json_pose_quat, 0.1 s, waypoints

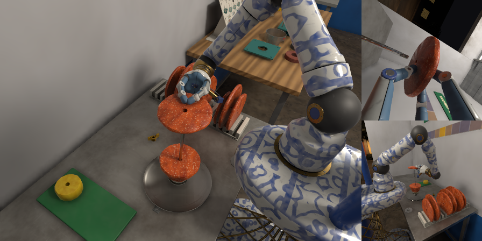R 389 121 353, -26 96 12, 5 -11 99, 5, tips 0 -19 146, 5 4 145, -6 3 146. Base. Camera 173 558 767, 33 -62 -71, -85 -53 7
{"arm": {"position": [0.389, 0.121, 0.353], "rotation": [0.104, 0.081, -0.660, -0.740], "gripper": 0.005, "thumb": [0.000, -0.019, 0.146], "index": [0.005, 0.004, 0.145], "middle": [-0.006, 0.003, 0.146]}, "base": [0.000, 0.000, 0.000]}

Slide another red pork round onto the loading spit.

{"arm": {"position": [0.386, 0.124, 0.349], "rotation": [0.106, 0.088, -0.657, -0.741], "gripper": 0.012, "thumb": [0.000, 0.002, 0.135], "index": [-0.018, -0.010, 0.128], "middle": [0.018, -0.010, 0.126]}, "base": [0.000, 0.000, -0.001]}
